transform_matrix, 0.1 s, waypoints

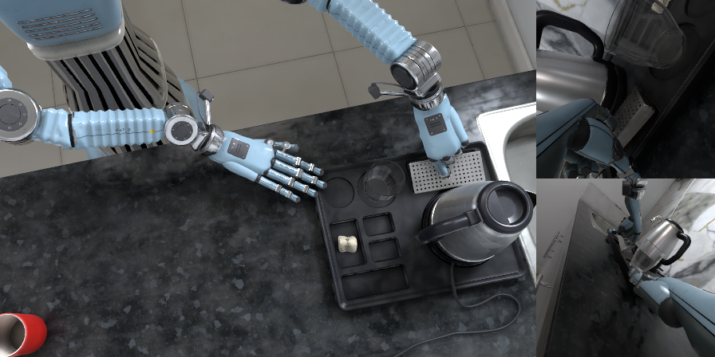R 447 363 -14, 5 8 -100, 50 86 10, 55, tips 57 140 60, 29 205 87, 4 218 91, -20 206 87, -45 175 77. L 497 730 39, -26 44 -86, -97 -10 24, 28, tips 17 -55 128, 16 -130 127, 7 -70 83, -9 -64 70, -20 -61 62. Camera 765 286 1055, -27 6 -96, 22 98 1
right matrix: -0.862 0.504 0.049 0.447 0.507 0.858 0.084 0.363 0.000 0.098 -0.995 -0.014; gripper: 0.055; thumb: 0.057 0.140 0.060; index: 0.029 0.205 0.087; middle: 0.004 0.218 0.091; ring: -0.020 0.206 0.087; little: -0.045 0.175 0.077
left matrix: -0.021 -0.966 -0.257 0.497 -0.890 -0.099 0.444 0.730 -0.455 0.238 -0.858 0.039; gripper: 0.028; thumb: 0.017 -0.055 0.128; index: 0.016 -0.130 0.127; middle: 0.007 -0.070 0.083; ring: -0.009 -0.064 0.070; little: -0.020 -0.061 0.062

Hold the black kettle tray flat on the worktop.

right matrix: -0.866 0.499 0.030 0.445 0.500 0.864 0.052 0.360 0.000 0.061 -0.998 -0.020; gripper: 0.053; index: 0.031 0.201 0.092; middle: 0.004 0.218 0.092; ring: -0.018 0.202 0.094; little: -0.045 0.176 0.076
left matrix: -0.031 -0.971 -0.235 0.500 -0.896 -0.078 0.438 0.729 -0.443 0.224 -0.868 0.037; thumb: 0.016 -0.056 0.128; index: 0.016 -0.133 0.126; middle: 0.007 -0.068 0.083; ring: -0.009 -0.064 0.071; little: -0.020 -0.061 0.063
